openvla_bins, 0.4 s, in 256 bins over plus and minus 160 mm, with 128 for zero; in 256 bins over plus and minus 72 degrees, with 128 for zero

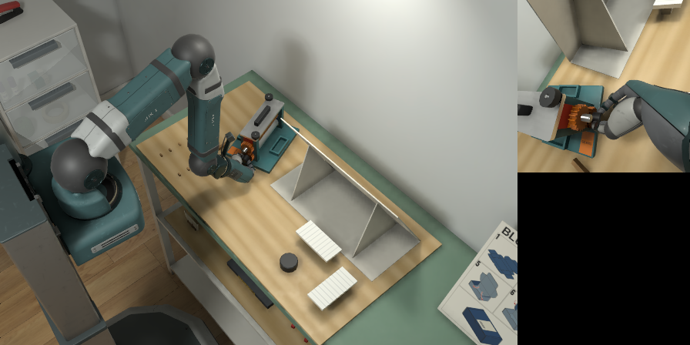R -43 -36 1836, 8 -38 92, 69 69 22, 5, tips 16 32 124, 19 61 125, 7 45 63. Base. Camera 1467, -2 -62 -78

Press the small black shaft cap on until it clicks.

127 130 127 128 128 128 0 128 126 129 128 130 129 128 128 128 128 128 128
